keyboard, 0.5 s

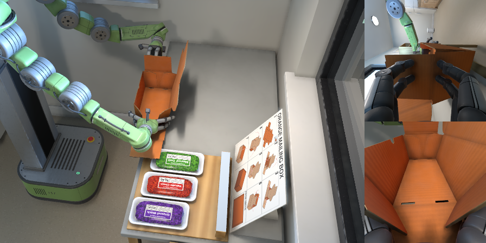R -123 1281 1153, 12 44 89, 99 0 -13, 126, tips 19 -100 127, 18 100 130, -18 77 144, -18 -78 143. L -131 1196 1416, -10 11 -99, 2 99 11, 46, tips 19 31 147, 18 -31 147, -18 -30 146, -18 31 147. Base. Camera 2104, 1 75 66, 100 -1 0

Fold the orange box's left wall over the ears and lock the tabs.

R> a1 f5 i1 L> d1 f2 s9 i12 l1
